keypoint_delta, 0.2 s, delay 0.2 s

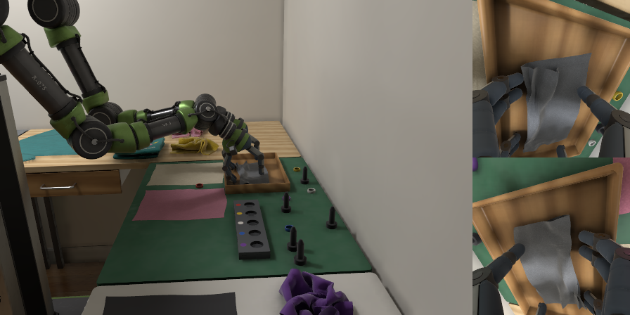R 24 474 1196, 28 96 1, -96 28 6, 74, tips 0 -46 146, 12 45 146, -12 46 146. L 17 474 1327, 27 96 1, 95 -27 14, 75, tips 0 45 145, 12 -45 146, -12 -48 146. Base. Camera 509, -1 33 94, 100 2 0

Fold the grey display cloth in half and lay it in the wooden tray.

R495498500506499499494502499t500500500i500509500m500503500 L495499500505498501497500500t500499500i500492500m500501500 B500500500
